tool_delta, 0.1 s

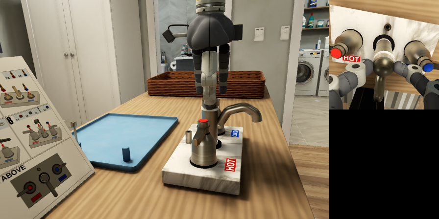R 98 123 515, 0 100 0, 22 0 98, 30, tips 0 -29 175, 30 99 175, 0 24 178, -30 100 175. Base. Camera 1117, -1 28 96, 100 5 0

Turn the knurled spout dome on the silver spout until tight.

R499499500500500548485t500515495i500500500m500474490r500500500 B500500500
